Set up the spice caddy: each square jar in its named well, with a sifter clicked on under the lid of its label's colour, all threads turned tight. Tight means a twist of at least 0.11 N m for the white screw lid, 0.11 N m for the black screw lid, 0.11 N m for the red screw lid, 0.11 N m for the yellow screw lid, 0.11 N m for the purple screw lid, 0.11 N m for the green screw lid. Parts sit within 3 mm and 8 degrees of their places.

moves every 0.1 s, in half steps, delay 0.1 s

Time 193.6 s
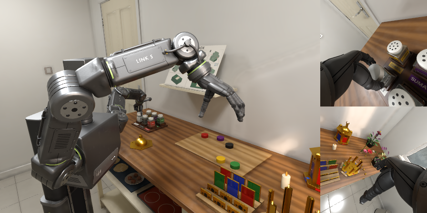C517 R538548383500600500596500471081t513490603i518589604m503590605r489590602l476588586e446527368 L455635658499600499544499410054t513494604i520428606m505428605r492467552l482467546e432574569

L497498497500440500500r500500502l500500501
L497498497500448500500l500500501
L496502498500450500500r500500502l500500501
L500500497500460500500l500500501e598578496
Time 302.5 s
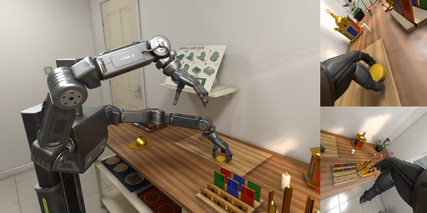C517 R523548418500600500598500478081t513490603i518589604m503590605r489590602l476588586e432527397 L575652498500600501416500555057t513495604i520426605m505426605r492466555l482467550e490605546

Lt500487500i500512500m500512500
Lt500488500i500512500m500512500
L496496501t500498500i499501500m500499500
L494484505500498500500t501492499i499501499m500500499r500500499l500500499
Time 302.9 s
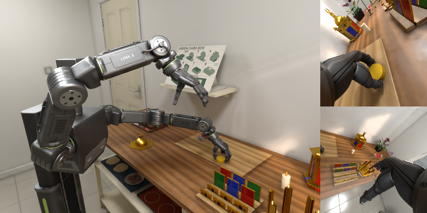C517 R523548418500600500598500478081t513490603i518589604m503590605r489590602l476588586e432527397 L575652498500600501416500555041t512490605i521436606m505436606r492466555l482467550e490605546

L490472515500496500500t501486498i499502499m500502499r500500497l500500498
L475466537500488500500i499505499m500505499l501500498e486480549
L459468564500478500500t501487498i499508499m500507498l501500498
L445472590500468500500t501488498i499509499r500500498l501500498
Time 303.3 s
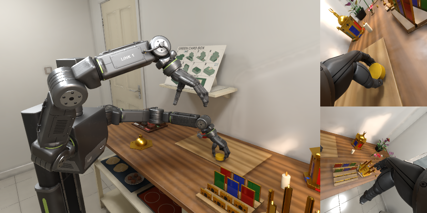C517 R523548418500600500598500478081t513490603i518589604m503590605r489590602l476588586e432527397 L573648501500600501414500552041t513487605i520433605m505434605r492466553l482467548e489604549

L436474607499462501500r500500498
L429476617499458501500i500508499m500506499r500500498l500500498
L427478621499458501500
L427476621501458501500t501487498i499507499r500500498l500500498
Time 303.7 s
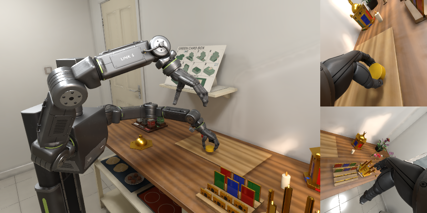C517 R523548418500600500598500478081t513490603i518589604m503590605r489590602l476588586e432527397 L563644519500600501405500532041t513488604i520434605m505435605r492466551l483467546e480601567

L427476621501458501500
L427476621501456501500
L427476621500456500500r500499498l500499499
L427476621500456500500
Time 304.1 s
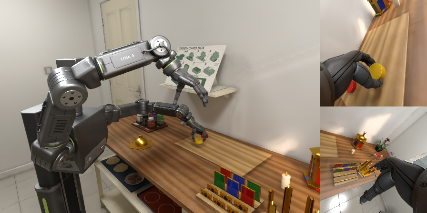C517 R523548418500600500598500478081t513490603i518589604m503590605r489590602l476588586e432527397 L551641539500600501400500508041t513488604i520434605m505435605r492466549l482467544e467598582

L427476621500456503500
L427476621500456503500
L427476621501456501500
L427476621501458501500r499499499l500499499
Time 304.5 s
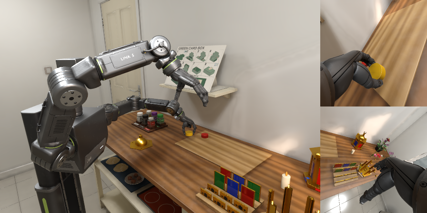C517 R523548418500600500598500478081t513490603i518589604m503590605r489590602l476588586e432527397 L539637559500600500401500483041t513488604i520434605m505435605r492465548l482466544e452594592

L426474622501458501500
L427474621501458501500
L427476621500456500500
L429476620500456500500e423480515
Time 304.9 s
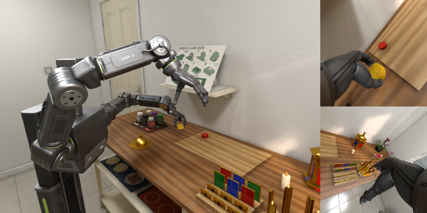C517 R523548418500600500598500478081t513490603i518589604m503590605r489590602l476588586e432527397 L527633579499600500408500460041t513488604i520434605m505435605r491464547l482465543e437589597

L427476621500456500500e425486511
L426476620501458501500
L426476620501458501500
L427476618501458501500
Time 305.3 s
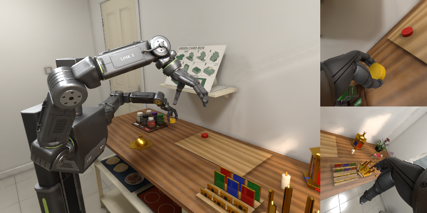C517 R523548418500600500598500478081t513490603i518589604m503590605r489590602l476588586e432527397 L515630599499600500421500439041t513488604i520434605m505435605r491464547l482465543e423586599

L429476620501456501500
L429480620500456500500e455474496
L427484621500456500500
L427488621501456499500
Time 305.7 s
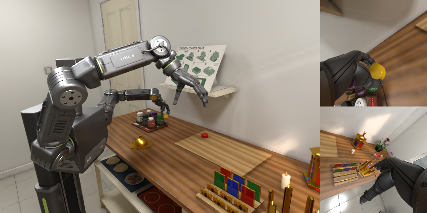C517 R523548418500600500598500478081t513490603i518589604m503590605r489590602l476588586e432527397 L503627619499600499439499421041t513488604i520434605m505435605r491464547l482465543e414583599

L427492621503458500500
L426496620501458501500
L426498620501456501500
L427498621501456501500
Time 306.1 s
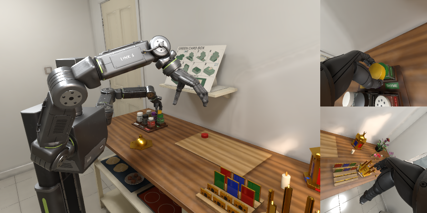C517 R523548418500600500598500478081t513490603i518589604m503590605r489590602l476588586e432527397 L492626640499600499460499408041t513488604i520434605m505435605r491464547l482465543e409580598

L427498621503456500500
L429498617503458500500
L432500611503460500500
L444506592501466501500
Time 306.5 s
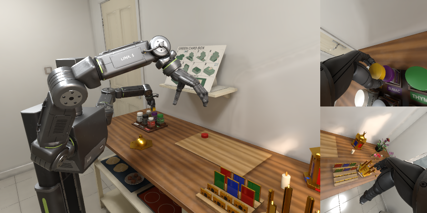C517 R523548418500600500598500478081t513490603i518589604m503590605r489590602l476588586e432527397 L480626660499600499484499401041t513488604i520434605m505435605r491464547l482465543e409580598

L457510571501474501500
L472514543503484500500
L485516522503492500500
L491512508
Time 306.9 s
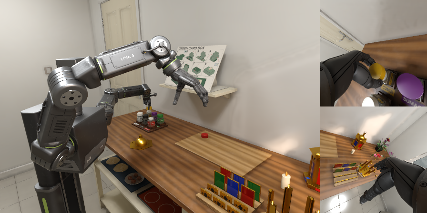C517 R523548418500600500598500478081t513490603i518589604m503590605r489590602l476588586e432527396 L473628671499600499498499400041t513488604i520434605m505435605r491464547l482465543e414581599

hold
hold
Lt500487498i500507499
hold
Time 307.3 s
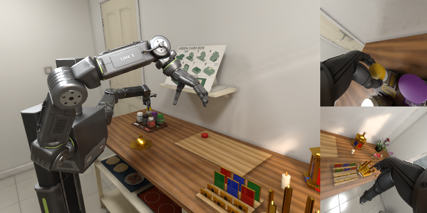C517 R523548418500600500598500478081t513490603i518589604m503590605r489590602l476588586e432527396 L472629672499600500499500400041t513488604i520434605m505435605r491464547l482465543e414582599

hold
hold
hold
L500498497
hold
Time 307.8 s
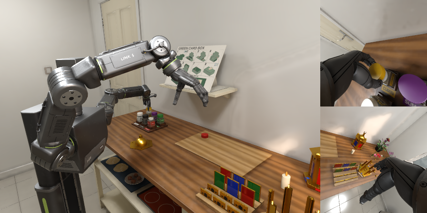C517 R523548418500600500598500478081t513490603i518589604m503590605r489590602l476588586e432527396 L472629672499600500499500400041t512488604i521434605m505434605r491464547l482465543e414582599

hold
L497498497
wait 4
L494500497
L493502496
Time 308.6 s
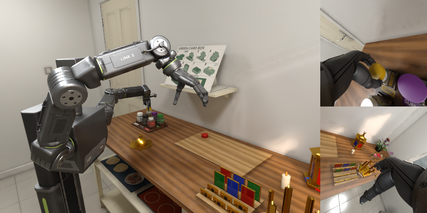C517 R523548418500600500598500478081t513490603i518589604m503590605r489590602l476588586e432527396 L472629672499600500499500400041t512488604i521434605m505434605r491464547l482465543e414582599

L493506496
L494508497t502487498
L496508498
L497510500
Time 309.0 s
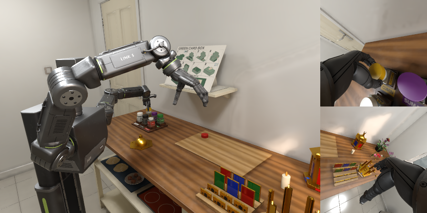C517 R523548418500600500598500478081t513490603i518589604m503590605r489590602l476588586e432527396 L472630671499600500499500400041t512488604i521434605m505434605r491464547l482465543e413582599

L499510499
L499510499
L497510497
L497510497
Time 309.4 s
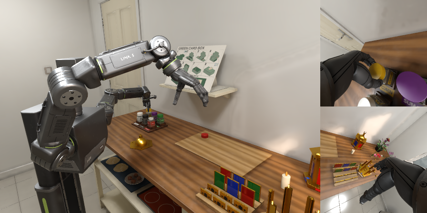C517 R523548418500600500598500478081t513490603i518589604m503590605r489590602l476588586e432527396 L472632671499600500499500400041t513488604i521434605m505434605r491464547l482465543e414582599

L497510497
hold
L497504500
hold
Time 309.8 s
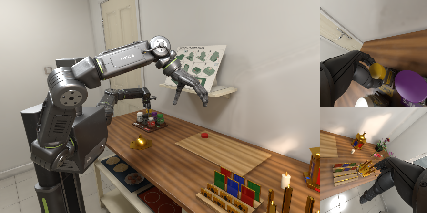C517 R523548418500600500598500478081t513490603i518589604m503590605r489590602l476588586e432527396 L472634671499600500499500400041t513488604i521434605m505434605r491464547l482465543e414582599

hold
hold
hold
L500498500500514500500
L503498500500532500500
